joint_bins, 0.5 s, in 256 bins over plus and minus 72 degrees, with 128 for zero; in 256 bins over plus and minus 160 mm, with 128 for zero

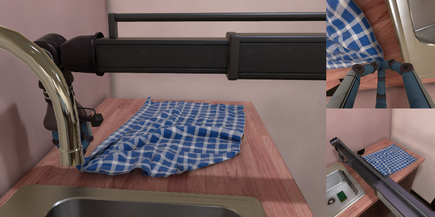R joints 47 222 222 -9 -94 -37, 614 -660 45, -16 -6 -99, 97 -18 -15, 2, tips 0 -6 146, 7 5 142, -9 8 147. Torso joints 717. Camera 896 -37 369, -63 -71 -30, -75 66 -1

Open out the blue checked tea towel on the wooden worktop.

128 128 128 128 128 128 0 128 128 128 128 128 128 128 128 128 117
